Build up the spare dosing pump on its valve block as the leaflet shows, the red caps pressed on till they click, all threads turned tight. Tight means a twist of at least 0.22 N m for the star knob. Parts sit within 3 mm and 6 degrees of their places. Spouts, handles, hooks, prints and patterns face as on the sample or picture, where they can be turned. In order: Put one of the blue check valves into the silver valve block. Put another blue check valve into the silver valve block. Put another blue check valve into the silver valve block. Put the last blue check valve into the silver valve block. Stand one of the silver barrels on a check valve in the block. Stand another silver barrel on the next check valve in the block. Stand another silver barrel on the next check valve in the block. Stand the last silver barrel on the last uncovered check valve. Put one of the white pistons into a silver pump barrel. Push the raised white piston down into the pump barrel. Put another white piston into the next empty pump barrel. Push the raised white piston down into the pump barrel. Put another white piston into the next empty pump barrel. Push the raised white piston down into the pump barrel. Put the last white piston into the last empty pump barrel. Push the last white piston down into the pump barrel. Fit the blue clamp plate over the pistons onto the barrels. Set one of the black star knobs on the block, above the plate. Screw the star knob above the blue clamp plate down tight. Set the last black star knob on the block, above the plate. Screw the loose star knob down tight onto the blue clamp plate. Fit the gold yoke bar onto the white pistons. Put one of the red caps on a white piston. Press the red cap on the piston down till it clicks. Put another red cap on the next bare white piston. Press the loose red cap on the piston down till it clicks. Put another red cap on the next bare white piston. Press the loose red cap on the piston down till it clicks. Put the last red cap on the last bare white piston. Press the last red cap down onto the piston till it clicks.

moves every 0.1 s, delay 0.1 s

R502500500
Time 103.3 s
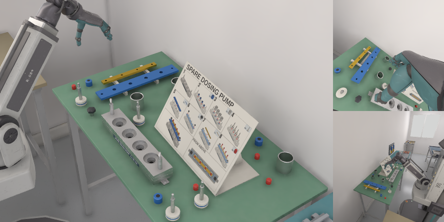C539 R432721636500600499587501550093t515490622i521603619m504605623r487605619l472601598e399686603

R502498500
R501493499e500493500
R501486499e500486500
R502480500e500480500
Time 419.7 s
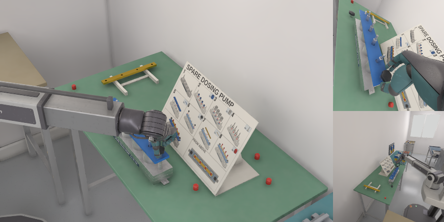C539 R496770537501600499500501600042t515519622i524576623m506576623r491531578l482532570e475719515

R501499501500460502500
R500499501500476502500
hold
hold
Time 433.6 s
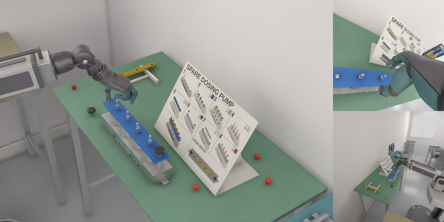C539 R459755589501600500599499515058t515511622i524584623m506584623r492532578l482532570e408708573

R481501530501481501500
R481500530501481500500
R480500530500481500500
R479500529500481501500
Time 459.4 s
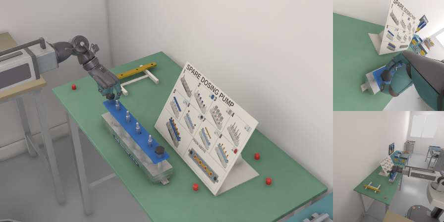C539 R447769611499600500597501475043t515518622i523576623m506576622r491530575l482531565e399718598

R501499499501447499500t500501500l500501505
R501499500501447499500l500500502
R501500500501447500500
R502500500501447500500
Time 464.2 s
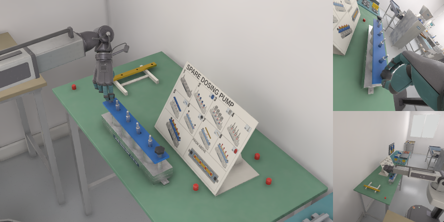C539 R446769611501600500502500400026t514527622i523568623m506568622r492528564l483531556e422718624

hold
Rt502518494i499491498m500492497r500500499
R502500499500499500500t500501500i500501500m500501500r500499500
R502500499500497500500t500499500r499500500
R502500499500493500500i500501500m500501500r500500499
R502500499500482500500t500500499i500501500m500501500r500500499
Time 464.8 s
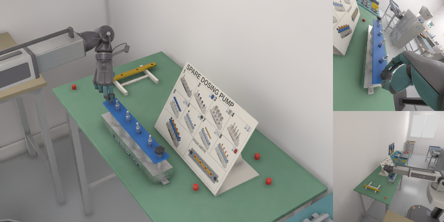C539 R446769611501600500505500400031t514524622i523570623m506569622r492528565l483530556e421718624

R501500499500471500500m500501500
R500500499500460500500t500496499i500505500m500505500r500501500l500500501
R500500500500451500500t500494500i500506500m500507500r500500503l500500505
R501500499500447499500t501494500r499502507l500499507
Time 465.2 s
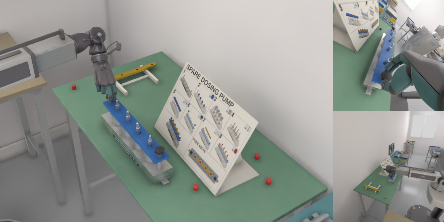C539 R447769611500600500542500409034t514523621i523572623m506571622r492528565l483530556e412718619

R501500499500447499500t501498501i501501500m501502501r500501507l499501509
R501500500500447499500l500501506
R501499500500447499500t500502500r500501503
R500499500501447499500r500501503l500501502
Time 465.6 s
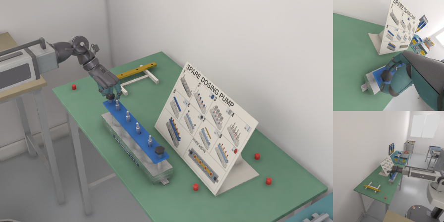C539 R447769611499600500597501476043t515518622i524576623m507576623r492529573l482531565e399718598

R501500500501447499500t500501500r499501503l500501502
R501500500501448499500r499501503l500501502
R501499500501448500500l500501504
R502499500501447500500l500501504
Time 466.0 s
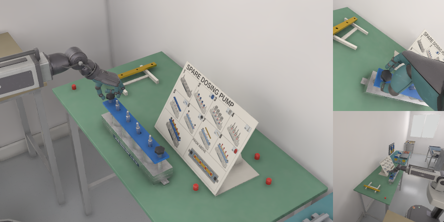C539 R446770612500600499586501551041t515519622i524575623m507576623r491531577l482532567e404718582

R502500500501447500500l500501502
R501500500501447500500l500500502
R501499500501447500500
R501499500500447501500
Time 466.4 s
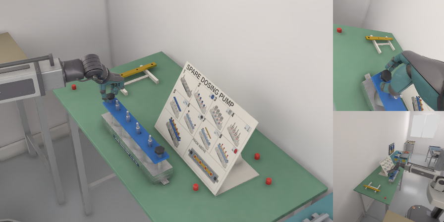C539 R446769612501600499525501597041t515519622i524575623m507576623r491531578l482532570e422718576

R501500500500447501500
R501500501500446501500
R501500500500448501500
R501499500500453501500
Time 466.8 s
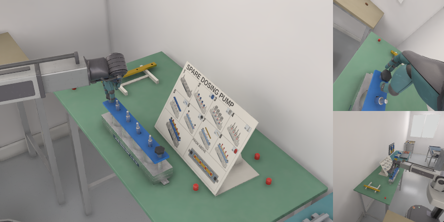C539 R446769612501600500449501586041t515519622i524575623m507576623r491531578l482532570e442718584

R500499500499460502500
R500500500499476502500
R501500501500491501500
hold
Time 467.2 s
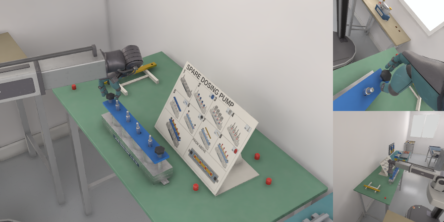C539 R446769612500600500415500553041t515519622i524575623m507576623r491531578l482532570e449718592

hold
Rt500502500i500499500m500497500
R500500499499501500500t500505500i500495500m500494500
R500500499500503500500t500508500i500492500
R501500500500507500500t500504500i500496500m500494500
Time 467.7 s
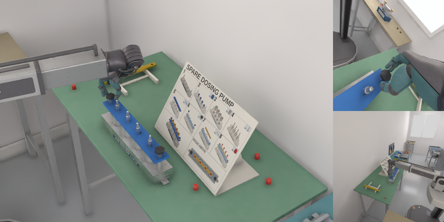C539 R446769612500600500415500553038t515521622i524574623m507573623r491531578l482532570e448718592

R501500500500517500500t500499500i500495500m500494500
R500500500500529500500t501506499i499497500m500496499
R500500500501540500500t502521493i498490498m499490496r501499496l501500498
R501500499501548500500t504534486i498485496m499485493l502499496
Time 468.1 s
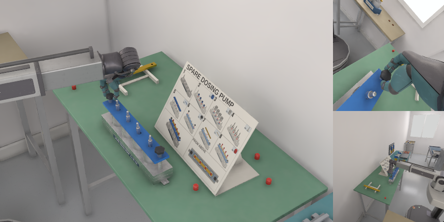C539 R446769612500600499437501578029t515524622i524568623m507568623r491531578l482532570e441718583

R501500500501552500500t505536483i498482494m499483492r500499496
R501500500501553500500t505536483i497481494m499482492r500499496l502499496
R501500500500553500500t505536484r500499496l501499496
R501500500500552500500i497481495r500499496l501499496
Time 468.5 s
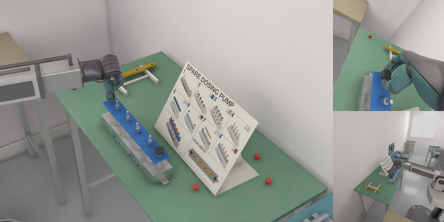C539 R447769611499600500510500600026t515526621i524567623m506567622r492530574l483531565e422718576

R501500500500552499500r500499496l501499496
R501500500500552499500t505535484m500483493r500499496l501500497
R501500500500552499500t505533485i497482495r500499496
R501500500500552499500t505532487i497483496m500485494r500499496l500501498
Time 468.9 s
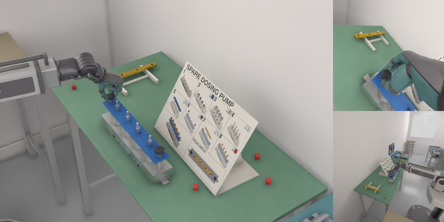C539 R446769611498600500577501564026t514526622i525567623m506567623r492529570l484530560e404718582

R501500500500552499500t505530488i497484496r500499496
R501500500499552499500t504528489i497485496m499486495r500500496l500501499
R501500500499552500500t504526490i497486496m499487495l500501499
R502500500499553500500t504525491m500488495
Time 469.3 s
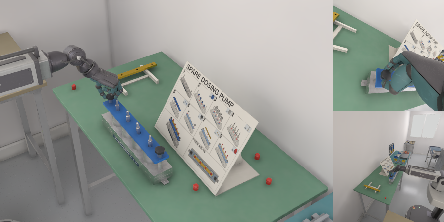C539 R446769611499600501600501492026t514526622i524567623m506567623r492528566l483531558e398718598

R502500499499553500500t504524492i498487497m500488496r500501497
R501500499499553500500t504527490i498486496m500487495
R501500500499553501500t504529488i498485496m500486495
R501500500499552501500t504530488i498484496
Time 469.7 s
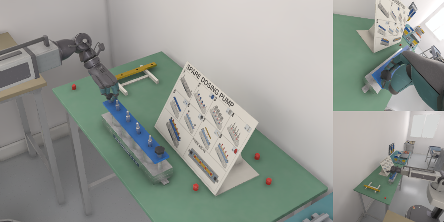C539 R446769611501600501565500424026t515526622i524567623m506567623r492529565l483531557e408718616

R501500500499547501500t504533486i498483496m499485494
R501500500499539501500t505534485i498482495m499484493
R501500500499524501500t505533486i497483495
Rt506531487m500485494
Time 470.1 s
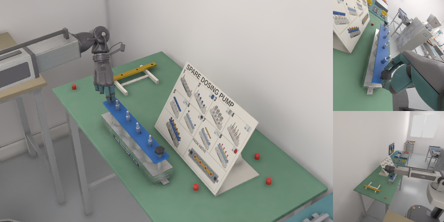C539 R446769611502600500511500401026t514526622i524567623m506567623r492529564l483531557e419718623

Rt506530488i497484496
R501500499500500501500i498485496m500486494
Rt504523492i498488497m500489496
Rt501508498i499496499m500496499r500500499
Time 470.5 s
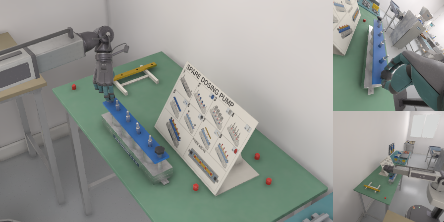C539 R446769611501600500503500400026t514526622i524567623m506567623r492529564l483531557e421718624

R501500499500499500500t499500500i499500500m499500500r500500501l501500500
R501500500500497500500t500499500i500501500m500501500r499500500l499500500
R501500500500493500500i500501500m500501500r500500499l499500500
R501500500500483500500t500500499i500501500m500501500r500500499l500500501
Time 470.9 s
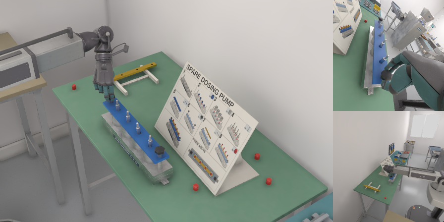C539 R446769611501600500509500400030t514523622i524569623m506569623r492529565l482531556e420718623

R501500499500471500500t500498500i500503500m500503500l501500500
R501500499500459500500t500494500i500506500m500507500r500500503l501500504
R501500500500451500500t500494500i500506500l500500504
R501500500500448500500t500497500r499501509l500500509
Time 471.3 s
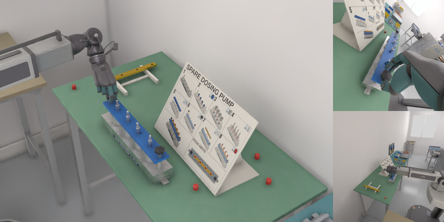C539 R447769611500600500561500421041t514519622i524574623m506575623r492529567l483531559e407718616

R501500499500447499500l499501509
R501500499501447499500t501501500
R501500499501447499500r500501503
R501500500501448499500r500501503l500501502
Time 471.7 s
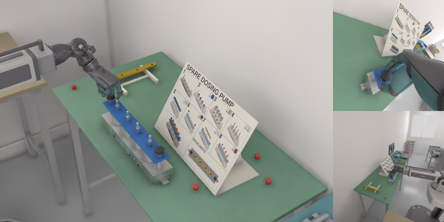C539 R447770611499600500599501488043t515518622i524576623m506576623r491530575l482532567e398718597

R501500500501448499500t500501500l500501502
R501499500501448500500r500501502
R501499500501447500500l501500503
R502499500501447500500
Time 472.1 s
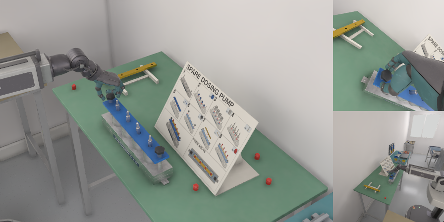C539 R446770611499600499585501553042t515519622i524576623m506576623r492531578l482533569e401718585

R502500500501447500500l500500501
R502500500501447500500
R501500500501447501500
R501499500501447501500
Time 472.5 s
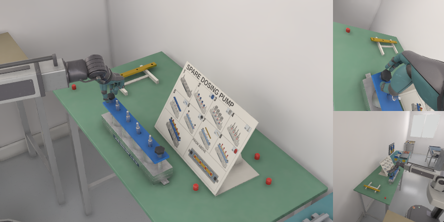C539 R446770612501600499513501599042t515519622i524576623m506576623r492531578l482532570e423718576

R501499500500447501500
R501499501500447502500
R500500501500448502500
R500500500500453501500
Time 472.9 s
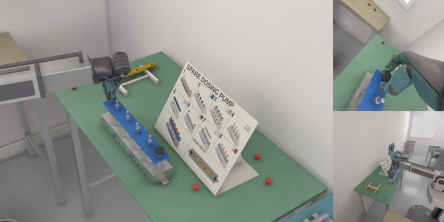C539 R446769612501600500439501579042t515519622i524576623m506576623r492531578l482532570e442718584

R501499500499460501500
R501499500499476502500
hold
R500500499500499501500
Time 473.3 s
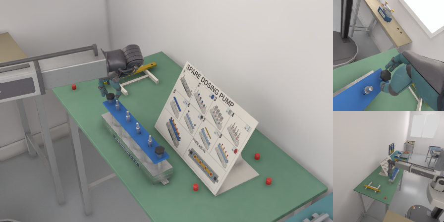C539 R446769612500600500414500551042t515519622i524576623m506576623r492531578l482532570e449718592

hold
Rt500501500i500498500m500497500
R501500500t500505500i500494500m500494500
R501500500500501500500t500508500i500491500
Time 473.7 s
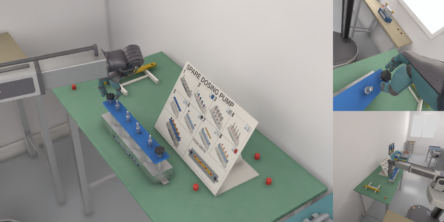C539 R446769612500600500414500551038t515521622i524574623m506573623r492531578l482532570e449718592

R501500500500503500500t500509500i500494500m500494500
R501500500500507500500t500499500i500494500m500494500
R501500500500517500500t501511497i499493499m500493498r500500498l501500499
R501500500500529500500t503525491i498486497m500488495r500499496l501499497
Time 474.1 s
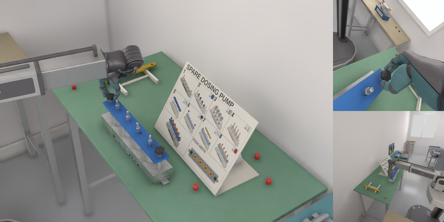C539 R446769612500600500422500562029t515524622i524568623m506567623r492531578l482532570e447718589

R501501500500541500500t505536484i497481494m500484492r500499496l502499496
R501500499500549500500t504528489i498485496m500489495r500499496l502499496
R501500499501552500500m499489495r500499496l502500496
R500500500501553499500t505530487i497483495m499486494r500499496l501499496
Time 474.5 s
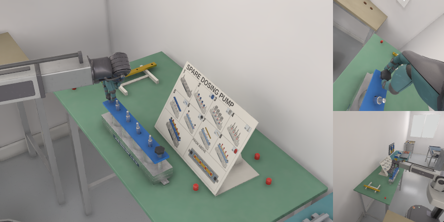C539 R447770612499600500479500598026t514526621i525568623m506567622r492530574l483531565e433719578

R500500500500553499500t506534484i497481494m499484493r500499496l501499496
R501500500500553500500r500499496l500499496
R501500500500552500500t507533485r500499496
R500500500500553499500r500499496l500500497
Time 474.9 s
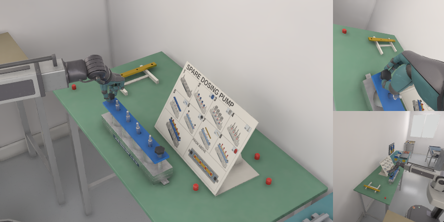C539 R447770611498600500555501584026t514526621i525568623m506567622r492529569l483530560e412719577

R500500501500553499500r500499496
R500500501500552499500
R501500501500552499500m500485494r500500497l500501499
R501500501499553499500
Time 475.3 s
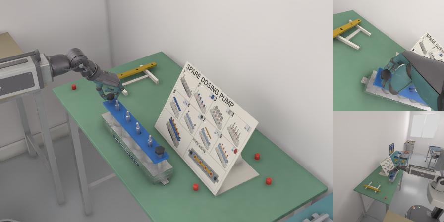C539 R447770611499600501598501520026t514526621i525568623m506566622r492528566l483530557e399719589

R501500501499553500500
R502500501499553500500r500501498l501500500
R502500501499553500500
R502500500499553500500
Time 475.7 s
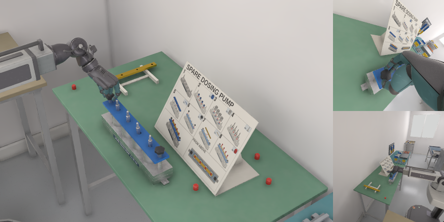C539 R446770611500600502589501453026t514526621i525567623m506567622r492529565l483531556e399719603

R502500500499553501500
R502500501499552501500
R502500500499548501500
R502499500499540502500
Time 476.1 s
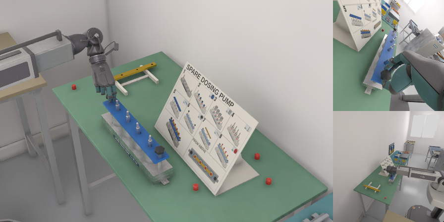C539 R446770611502600501523500403026t514526621i525567623m506566622r492529564l483531556e416719622

R502499500499524502500t508533485i496482495m499486494r499500498
hold
hold
hold
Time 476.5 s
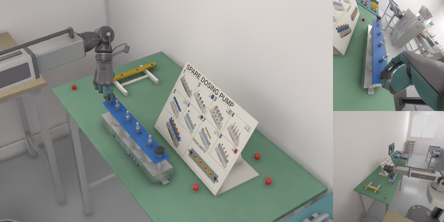C539 R446770611501600500502500400026t515526621i523568623m505566622r492529564l483531556e422719624

Rt503517495i499490498m500493498r500500499
R502500499500499500500t499500500i501500500m501500500r501500500
R502500499500497500500t499499500m500501500r501500500
R502500499500493500500i500501500m500501500r499500500
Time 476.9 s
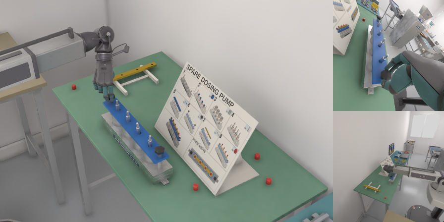C539 R446770611501600500504500400030t515524622i524569623m505567622r493529564l483531556e421719624

R502500500500483501500t500500499m500501500r499500500
R501500500499472500500i499502500m500501500
R501500500500460500500t500496500i500505500m500505500l500500501
R501500500500453500500t500494500i500506500m501508500r500500504l499500505
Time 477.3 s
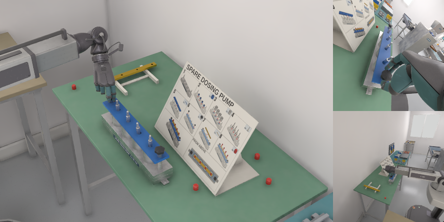C539 R447770611500600500542500409033t515522621i523571623m505570623r492529565l483531556e412719619

R501499499500450499500r499502509l500499507
R500500499500449499500t500498500m501503500l500501507
R500500500500449499500t500501501r500501506l500501504
R501500500500449499500r500501504l500500503
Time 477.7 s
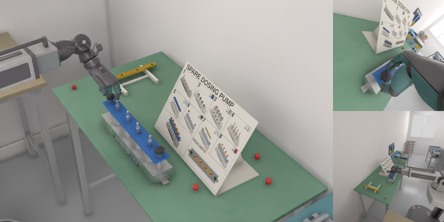C539 R447770611500600500593500463043t515518622i523576623m506576623r491530574l483531564e400719604

R501500499501449500500r500501504l500501506
R501500499501449500500l500501506
R501499500501449499500
R502499500501449499500
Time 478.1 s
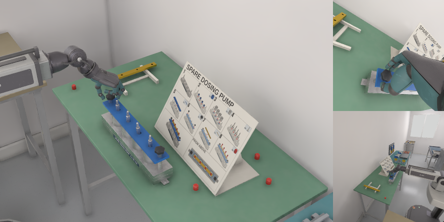C539 R446770612499600499593501537042t515519622i523576623m506576623r491531578l482532569e400719586

R502500500501449500500
R502500500501449500500
R501499500501449500500
R501499500501449501500
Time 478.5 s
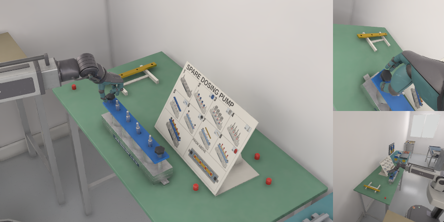C539 R446770612501600499542500591042t515519622i523576623m506576623r491531578l482532570e415719577

R501500501500448501500
R501500500500448501500
R501499500500449501500
R501499500500450502500
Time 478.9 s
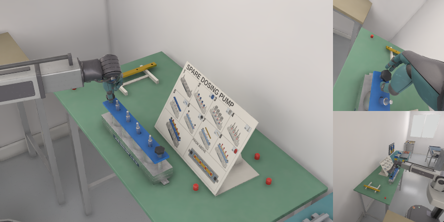C539 R446770612501600500476501597042t515519622i523576623m506576623r491531578l482532570e430719578

R501500500500454502500
R500500500500461501500
R500499500499476501500
hold
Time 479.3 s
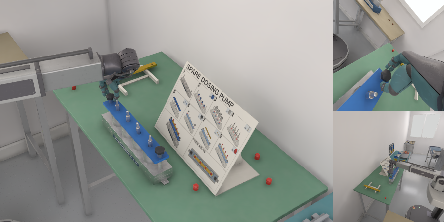C539 R446770612501600500423500564042t515519622i523576623m506576623r491531578l482532570e446718588

R501500500
hold
Rt500502500i500498500m500499500
Rt500506500i500495500m500495500
Rt500509500i500492500m500492500
